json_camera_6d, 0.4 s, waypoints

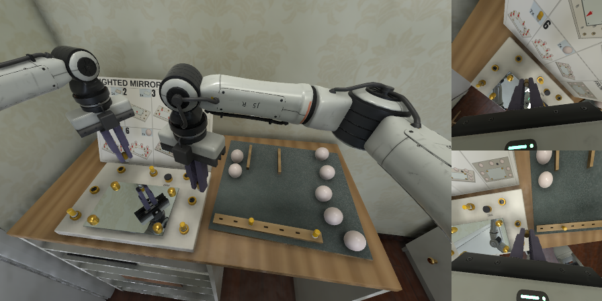R -68 87 480, 1 72 69, 91 28 -30, 12. L -299 14 554, 0 72 69, 70 -50 52, 12. Base. Head -11 44. Camera 1345, 0 -72 -70
{"right": {"position": [-0.068, 0.087, 0.480], "rotation": [0.407, -0.632, 0.660, 0.914, 0.277, -0.298], "gripper": 0.012}, "left": {"position": [-0.299, 0.014, 0.554], "rotation": [-0.717, -0.481, 0.505, 0.697, -0.496, 0.517], "gripper": 0.012}, "base": [0.000, 0.000, 0.000], "head": [-0.191, 0.769]}

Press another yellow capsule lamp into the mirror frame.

{"right": {"position": [-0.099, 0.107, 0.513], "rotation": [0.398, -0.641, 0.657, 0.917, 0.274, -0.288], "gripper": 0.000}, "left": {"position": [-0.354, 0.019, 0.594], "rotation": [-0.723, -0.482, 0.495, 0.691, -0.505, 0.517], "gripper": 0.000}, "base": [0.000, 0.000, 0.000], "head": [-0.190, 0.769]}
